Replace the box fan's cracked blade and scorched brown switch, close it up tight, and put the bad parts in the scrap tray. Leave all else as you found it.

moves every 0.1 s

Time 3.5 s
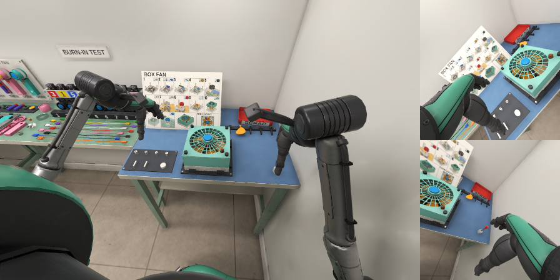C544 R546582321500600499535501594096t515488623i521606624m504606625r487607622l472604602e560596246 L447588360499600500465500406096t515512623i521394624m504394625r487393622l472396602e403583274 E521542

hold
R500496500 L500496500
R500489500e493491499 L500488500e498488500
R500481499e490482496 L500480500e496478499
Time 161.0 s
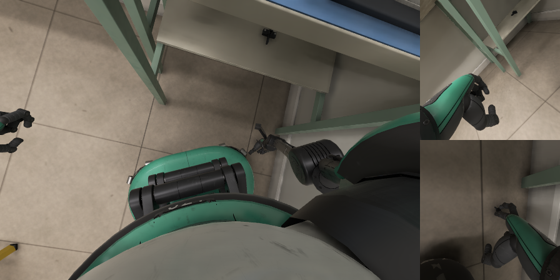C582 R588720238455572447566567535096t517528607i525632609m527648587r491540566l479539560e577587240 L400614258500600500454500411016t517475606i517431608m507456574r490460566l479461559e405544159 E485559

hold
Ri500501499m500498501
hold
Rm500498501
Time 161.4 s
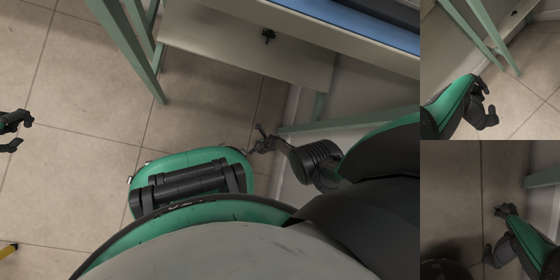C582 R588720238455572447566567535096t518528607i525631609m527646587r491540566l479539560e577587240 L400614258500600500454500411016t517475606i517431608m507456574r490460566l479461559e405544159 E485559

Rm500498501
Ri499503498m500497501
hold
Ri499502498m500498501
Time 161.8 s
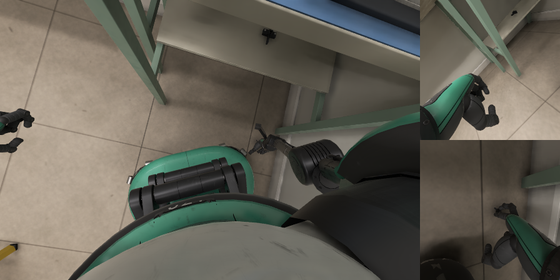C582 R588720238455572447566567535095t517528607i524631610m526645588r491540566l479539560e577587240 L400614258500600500454500411016t517475606i517431608m507456574r490460566l479461559e405544159 E485559

Ri500501499
hold
hold
Ri501502499
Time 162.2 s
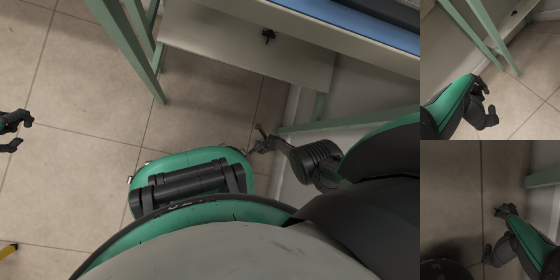C582 R588720238455572447566567535095t517528607i525630611m526645588r491540566l479539560e577587240 L400614258500600500454500411016t517475606i517431608m507456574r490460566l479461559e405544159 E485559

Ri501501499
hold
hold
Ri501502498
Ri500503498
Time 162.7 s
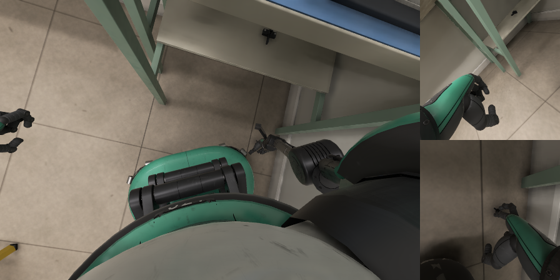C582 R588720238455572447566567535094t518528607i525629611m526644588r491540566l479539560e577587240 L400614258500600500454500411016t517475606i517431608m507456574r490460566l479461559e405544159 E485559

R500499499
R499498499i500503498
R500498500i499502499
R500498501
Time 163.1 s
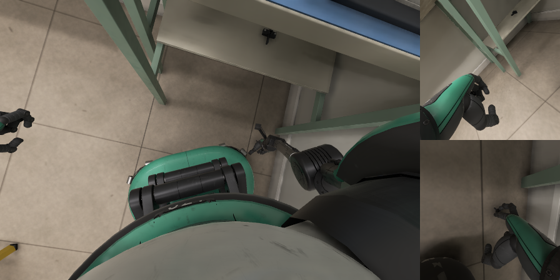C582 R588719238455572447566567535095t517528607i525630611m526644588r491540566l479539560e578587237 L400614258500600500454500411016t517475606i517431608m507456574r490460566l479461559e405544159 E485559

R500498500
R500497499
R501496500
R500494500i501501499
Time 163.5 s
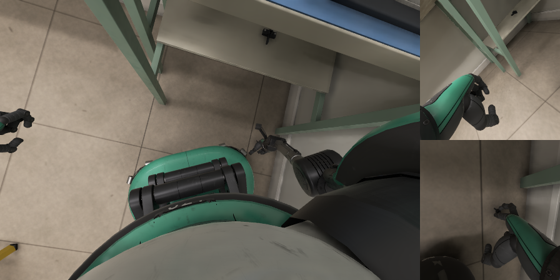C582 R588718238455572447566567535094t517528607i524630611m526644588r491540566l479539560e579586233 L400614258500600500454500411016t517475606i517431608m507456574r490460566l479461559e405544159 E485559

R499493500
R499493500i502501499
R500494500i501501499m500499500
R500495500500500501500i500501499
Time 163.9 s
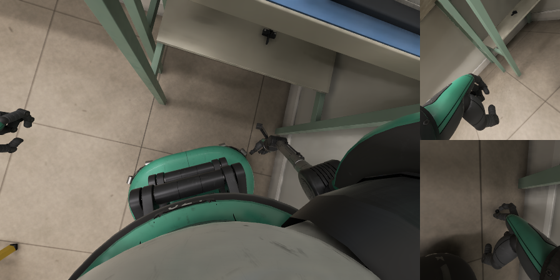C582 R588715238455572447566567535093t518528607i526628613m526643589r491540566l479539560e582585227 L400614258500600500454500411016t517475606i517431608m507456574r490460566l479461559e405544159 E485559

R500497500
Ri499502499
R500499500i500502499
hold
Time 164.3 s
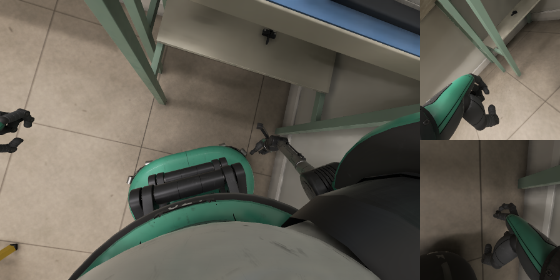C582 R588714238455572447565567535093t517528607i525628612m526643589r491540566l479539560e583584226 L400614258500600500454500411016t517475606i517431608m507456574r490460566l479461559e405544159 E485559

Ri500501499
hold
Ri500501499
R500499500
R500498500i500502499
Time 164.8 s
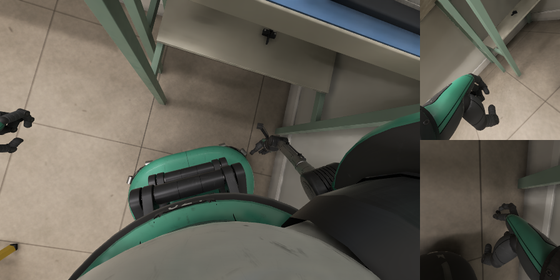C582 R588714238455572447565567535091t517528607i525625614m526643589r491540566l479539560e583584226 L400614258500600500454500411016t517475606i517431608m507456574r490460566l479461559e405544159 E485559

R500498500i500502499
R500497500
R500494500i500501499
R500492500
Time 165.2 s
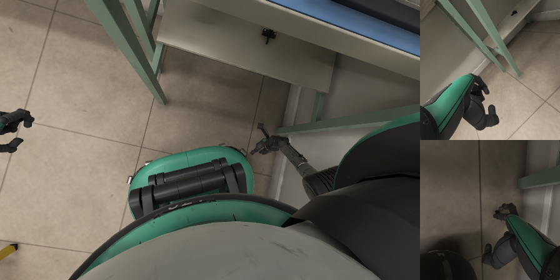C582 R588713238455572447565567535092t517528607i525626614m526643589r491540566l479539560e584583224 L400614258500600500454500411016t517475606i517431608m507456574r490460566l479461559e405544159 E485559

R500491500
R499491500i500502499
R500491499
R500492500
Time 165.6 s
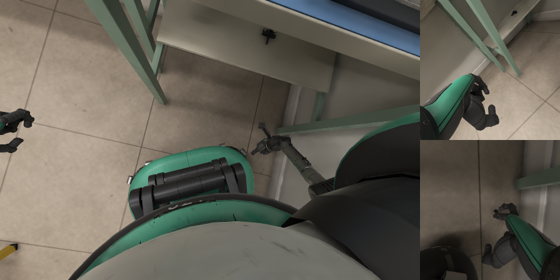C582 R588709238455572447566567535092t517528607i525627613m526643589r491540566l479539560e587581219 L400614258500600500454500411016t517475606i517431608m507456574r490460566l479461559e405544159 E485559

R500495500i500501499
R500497500i500501499
R500497500
Ri500501499
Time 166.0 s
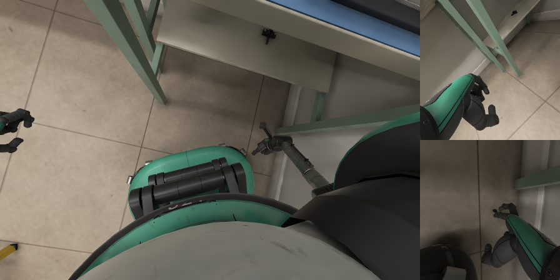C582 R588707238455572447566567535093t517528607i525628612m526643589r491540566l479539560e588580217 L400614258500600500454500411016t517475606i517431608m507456574r490460566l479461559e405544159 E485559

Ri500502499
Ri500502498
hold
Ri500501499
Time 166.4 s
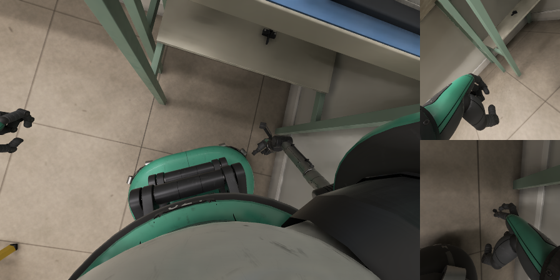C582 R588707238455572447566567535093t517528607i525629611m526643589r491540566l479539560e588580217 L400614258500600500454500411016t517475606i517431608m507456574r490460566l479461559e405544159 E485559

Ri501503498
Ri501503498
Ri499499501m498500502
Ri498499501
Ri498499501m497500502
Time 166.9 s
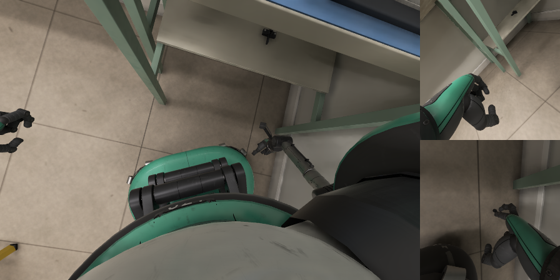C582 R588707238455572447566567535095t517528607i524631609m524643591r491540566l479539560e588580217 L400614258500600500454500411016t517475606i517431608m507456574r490460566l479461559e405544159 E485559

Ri499499501m497500502
Ri499498502
Ri499497502m497500502
Rm497500502
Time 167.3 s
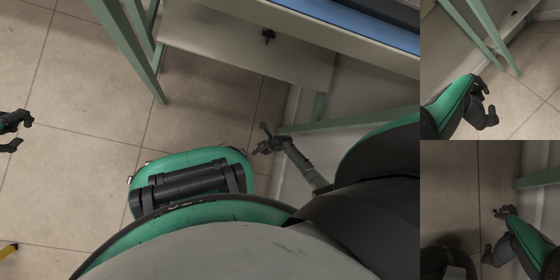C582 R588707238455572447566567535093t518528607i523628612m520643593r491540566l479539560e588580217 L400614258500600500454500411016t517475606i517431608m507456574r490460566l479461559e405544159 E485559

Ri500499501
Ri500499501m497500502
hold
Ri500498502m497500502
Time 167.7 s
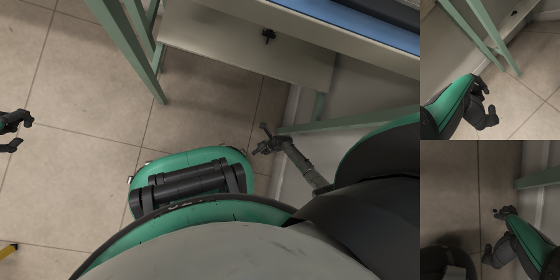C582 R588707238455572447566567535093t517528607i523627613m517643595r491540566l479539560e588580217 L400614258500600500454500411016t517475606i517431608m507456574r490460566l479461559e405544159 E485559

Ri500497502m497500502
hold
R500501500500499498500i500498502m496499503
R501504499502498494500m496499503
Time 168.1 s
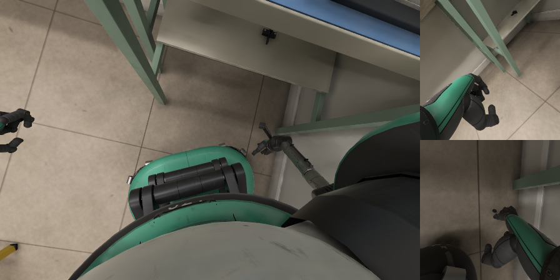C582 R588708238457573447567565536091t517528607i522624615m513643598r491540566l479539560e588580217 L400614258500600500454500411016t517475606i517431608m507456574r490460566l479461559e405544159 E485559

R502507499505497491500i500497502m496499503
R502509498506496490500i500495503m496499503
R501509498505496489500i500495503m496499503
R502509498505496489500m496499502
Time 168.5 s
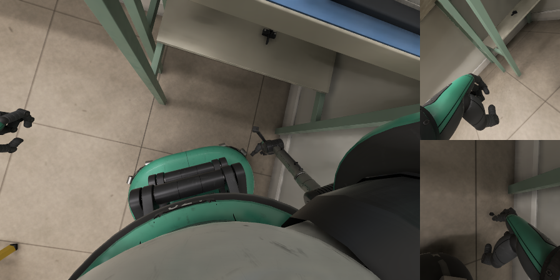C582 R589712237472582451573552544087t518528607i522618619m507642602r491540566l479539560e583581215 L400614258500600500454500411016t517475606i517431608m507456574r490460566l479461559e405544159 E485559

R501508499505497491500i500496502m496499502
R500506499503498495500i500496502m497499502
R500505500m499499502
R501505500i500498501m500499502
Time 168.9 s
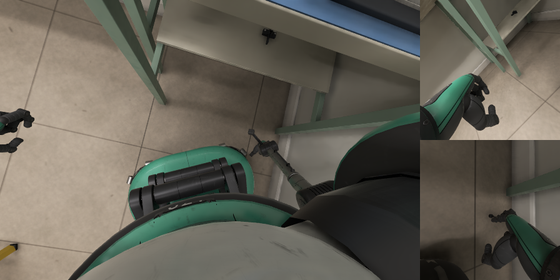C582 R590715237478586453575545548084t517528607i522614621m504640604r491540566l479539560e579583216 L400614258500600500454500411016t517475606i517431608m507456574r490460566l479461559e405544159 E485559

R500504500i500498501m500499502
R500504500m500499502
R500504500i499497501m500499502
Rm500499502
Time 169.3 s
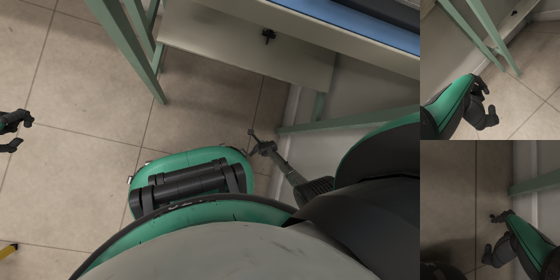C582 R590716237478586453575545548082t517528607i522610622m504639607r491540566l479539560e578584218 L400614258500600500454500411016t517475606i517431608m507456574r490460566l479461559e405544159 E485559

Rm500499502
Ri500498501m500499502
Rm500499502
Ri500498501m500499502
Ri500501500m500499502
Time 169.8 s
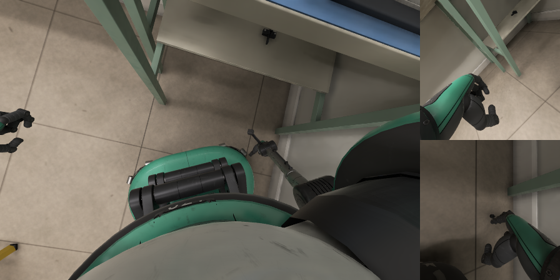C582 R590716237478586453575545548080t518528607i521608623m504638610r491540566l479539560e578584218 L400614258500600500454500411016t517475606i517431608m507456574r490460566l479461559e405544159 E485559

Ri501505498m500498502
Ri501503499m500498502
Rm500498502
Ri500502499m500498502
Rm500498502
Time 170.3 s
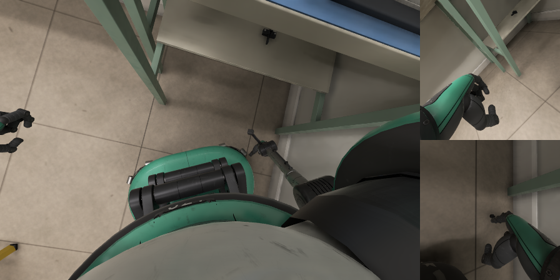C582 R590716237478586453575545548081t517528607i522612622m504635612r491540566l479539560e578584218 L400614258500600500454500411016t517475606i517431608m507456574r490460566l479461559e405544159 E485559

Ri500503499m500498502
Rm500498502
Rm500498502
hold
Ri500502499m500500501
hold
Rm500501500
Rm500502499
hold
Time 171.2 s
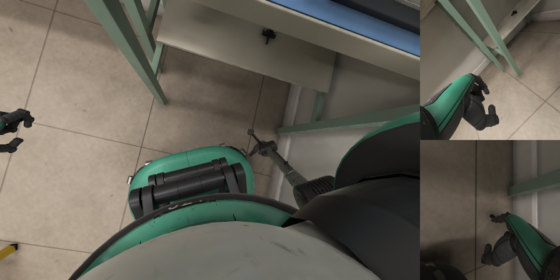C582 R590716237478586453575545548081t518528607i522614621m504634615r491540566l479539560e578584218 L400614258500600500454500411016t517475606i517431608m507456574r490460566l479461559e405544159 E485559

hold
Rm500501500
Rm500501500
Rm500501500
Rm500502499
hold
Rm500502499
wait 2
Rm500501500
hold
Rm500501499
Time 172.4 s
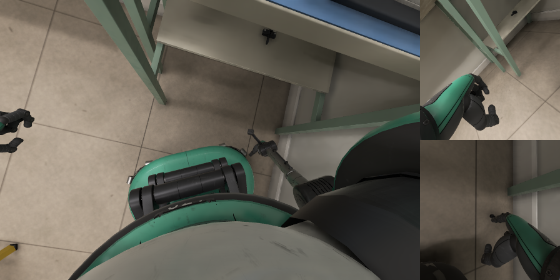C582 R590716237478586453575545548084t517528607i522614621m504639614r491540566l479539560e578584218 L400614258500600500454500411016t517475606i517431608m507456574r490460566l479461559e405544159 E485559

Rm500502499
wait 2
Rm500502499
hold
Rm500502499
hold
Rm500501499
hold
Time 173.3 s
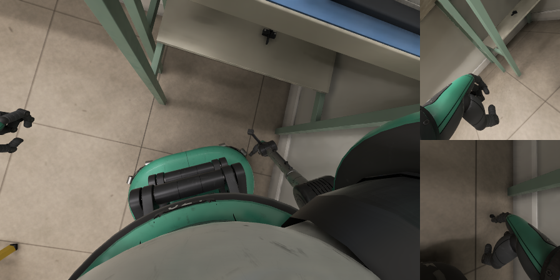C582 R590716237478586453575545548086t517528607i522614621m504644611r491540566l479539560e578584218 L400614258500600500454500411016t517475606i517431608m507456574r490460566l479461559e405544159 E485559

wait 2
Ri500502499
hold
Ri500502499
Ri501502499
hold
Ri500502499
Ri500502499
Ri500502499
Ri500502499
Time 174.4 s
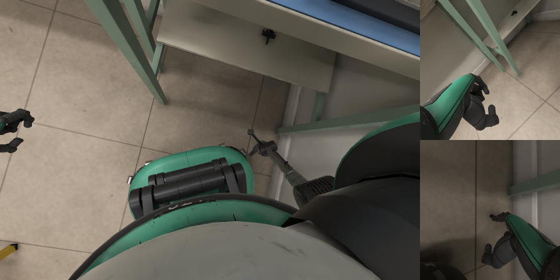C582 R590716237478586453575545548089t517528607i523619618m504644610r491540566l479539560e578584218 L400614258500600500454500411016t517475606i517431608m507456574r490460566l479461559e405544159 E485559

Ri500502499
Ri500502499
Ri500502499
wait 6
R499501500500501499500
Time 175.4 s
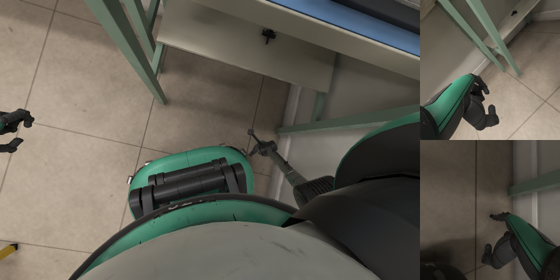C582 R590716237478586453575545548090t517528607i523621617m504644610r491540566l479539560e578584218 L400614258500600500454500411016t517475606i517431608m507456574r490460566l479461559e405544159 E485559

R499503500
R498503500499501499500
R498503499
R499504500500501500500
